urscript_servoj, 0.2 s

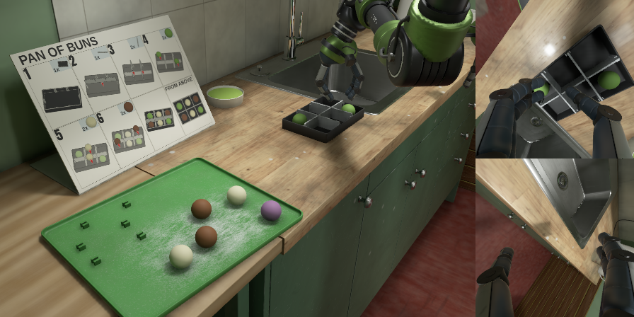R joints 11 -5 113 0 -109 -1, 508 -300 128, 63 -11 -77, 76 -13 64, 126, tips 0 -75 146, 12 74 147, -12 74 147. L joints -22 13 88 -32 -100 -93, 526 77 87, -5 -14 -99, 34 93 -15, 32, tips 0 26 145, 12 -24 147, -12 -23 146. Torso joints 818. Base. Camera -366 783 540, 78 -37 -50, -43 -90 -1
servoj([0.1841, -0.0828, 1.9767, -0.0003, -1.8940, -0.0103]) # right
rq_move(0) # right
set_thumb([0.000, -0.075, 0.146]) # right
set_index([0.012, 0.074, 0.147]) # right
set_middle([-0.012, 0.074, 0.147]) # right
servoj([-0.3918, 0.2283, 1.5281, -0.5590, -1.7453, -1.6304]) # left
rq_move(190) # left
set_thumb([0.000, 0.026, 0.145]) # left
set_index([0.012, -0.024, 0.147]) # left
set_middle([-0.012, -0.023, 0.146]) # left
set_torso([0.818])
set_base([0.000, 0.000, 0.0000])

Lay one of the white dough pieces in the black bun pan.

servoj([0.1838, -0.0817, 1.9751, -0.0007, -1.8938, -0.0098]) # right
servoj([-0.2903, 0.0999, 1.7049, -0.5576, -1.7381, -1.7453]) # left
set_middle([-0.012, -0.024, 0.147]) # left
